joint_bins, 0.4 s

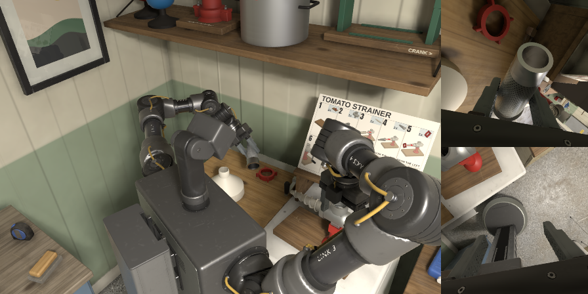R joints 159 31 -114 128 -64 54 -173, 342 -201 390, 0 0 -100, 0 -100 0, 85. L joints 107 75 -108 101 -51 29 -19, 520 399 170, 28 -62 -73, 46 -58 67, 43. Torso joints 731. Base. Camera -235 -622 1076, 42 71 -56, 84 -54 -6

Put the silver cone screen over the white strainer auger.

128 128 128 128 128 128 128 197 120 122 139 149 131 115 208 77 128 128 128 128
